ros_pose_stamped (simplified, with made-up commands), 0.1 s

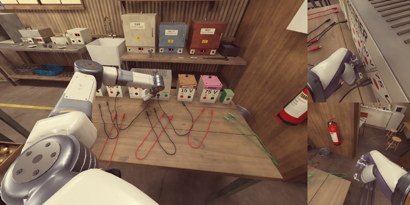R 524 -289 303, 42 28 -86, 55 -84 0, 22, tips 15 29 124, 21 65 126, 4 65 125, -12 66 122, -28 68 109. L 604 467 36, 55 4 -83, 50 -81 29, 0, tips 15 -37 105, 18 -58 109, 7 -45 63, -10 -43 56, -22 -42 51. Base. Head 39 41. Camera 114 52 547, 59 47 -66, 62 -78 0
right_pose: {position: {x: 0.5236, y: -0.2891, z: 0.3030}, orientation: {x: -0.924, y: -0.276, z: -0.252, w: 0.077}}
right_gripper: {position: 0.0216}
right_thumb: {thumb_x: 0.0151, thumb_y: 0.0287, thumb_z: 0.1244}
right_index: {index_x: 0.0210, index_y: 0.0652, index_z: 0.1257}
right_middle: {middle_x: 0.0041, middle_y: 0.0653, middle_z: 0.1250}
right_ring: {ring_x: -0.0124, ring_y: 0.0662, ring_z: 0.1218}
right_little: {little_x: -0.0275, little_y: 0.0678, little_z: 0.1092}
left_pose: {position: {x: 0.6038, y: 0.4672, z: 0.0364}, orientation: {x: 0.910, y: 0.298, z: 0.280, w: 0.068}}
left_gripper: {position: 0.0000}
left_thumb: {thumb_x: 0.0150, thumb_y: -0.0370, thumb_z: 0.1046}
left_index: {index_x: 0.0182, index_y: -0.0581, index_z: 0.1088}
left_middle: {middle_x: 0.0065, middle_y: -0.0446, middle_z: 0.0630}
left_ring: {ring_x: -0.0105, ring_y: -0.0430, ring_z: 0.0557}
left_little: {little_x: -0.0221, little_y: -0.0421, little_z: 0.0506}
base: {forward: 0.0000, left: 0.0000, turn_left: 0.000}
head: {pan: 0.674, tilt: 0.719}

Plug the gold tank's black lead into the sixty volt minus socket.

right_pose: {position: {x: 0.5252, y: -0.2888, z: 0.3023}, orientation: {x: -0.925, y: -0.276, z: -0.251, w: 0.077}}
right_gripper: {position: 0.0214}
right_thumb: {thumb_x: 0.0150, thumb_y: 0.0284, thumb_z: 0.1244}
right_index: {index_x: 0.0210, index_y: 0.0651, index_z: 0.1260}
right_middle: {middle_x: 0.0041, middle_y: 0.0648, middle_z: 0.1255}
right_ring: {ring_x: -0.0125, ring_y: 0.0664, ring_z: 0.1218}
right_little: {little_x: -0.0274, little_y: 0.0677, little_z: 0.1092}
left_pose: {position: {x: 0.6160, y: 0.4720, z: 0.0375}, orientation: {x: 0.909, y: 0.298, z: 0.282, w: 0.069}}
left_thumb: {thumb_x: 0.0210, thumb_y: -0.0595, thumb_z: 0.0891}
left_index: {index_x: 0.0243, index_y: -0.0324, index_z: 0.0894}
left_middle: {middle_x: 0.0065, middle_y: -0.0447, middle_z: 0.0630}
left_ring: {ring_x: -0.0106, ring_y: -0.0426, ring_z: 0.0558}
left_little: {little_x: -0.0213, little_y: -0.0413, little_z: 0.0513}
base: {forward: 0.0000, left: -0.0001, turn_left: 0.000}
